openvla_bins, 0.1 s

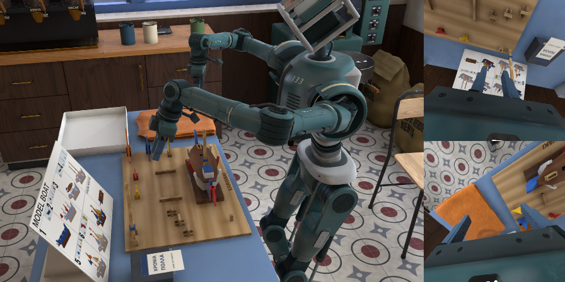R -51 -203 1739, 0 87 49, -11 49 -86, 110. L -168 35 1271, -34 84 41, 20 49 -85, 32. Base. Camera 1809, -1 -87 -50

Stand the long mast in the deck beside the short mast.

128 128 128 128 128 128 255 117 136 115 128 128 128 75 128 128 128
